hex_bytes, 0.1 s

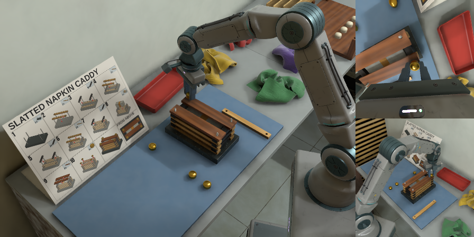R 40 947 1005, -1 100 0, -50 0 87, 24. Base. Camera 1091, 0 73 68, 100 0 0

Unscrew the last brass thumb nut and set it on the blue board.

8008007F97F87FA56DFFF800800800
